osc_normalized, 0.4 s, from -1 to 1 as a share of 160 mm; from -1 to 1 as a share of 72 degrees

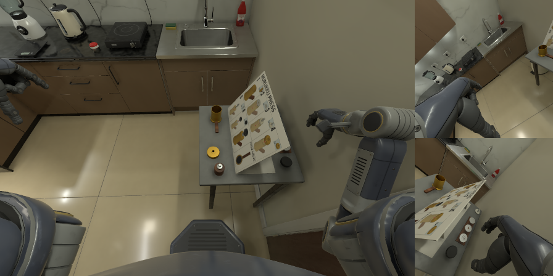R 426 -374 289, 2 -9 -100, 100 -1 2, 69, tips 15 5 124, 24 87 125, 6 90 125, -10 40 66, -21 39 59. L 399 435 469, 0 0 -100, -100 0 0, 72, tips 15 12 123, 15 -105 124, 6 -44 75, -9 -40 67, -22 -39 60. Base. Head 0 57. Camera 102 1 762, 54 0 -84, 0 -100 0

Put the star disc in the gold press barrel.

[0.019, -0.079, -0.550, 0.000, 0.000, 0.000, -0.01, -0.001, 0.039, -0.003, -0.003, -0.025, -0.001, 0.000, -0.018, -0.003, 0.000, -0.001, -0.006, -0.002, 0.007, -0.005, -0.002, 0.001, 0.000, 0.000, 0.000, 0.000, -0.49, 0.000, 0.000, 0.000, 0.000, 0.000, 0.000, 0.000, 0.000, 0.000, 0.000, 0.000, 0.000, 0.000, 0.000, 0.000, 0.000, 0.000, 0.000, 0.000, 0.000]
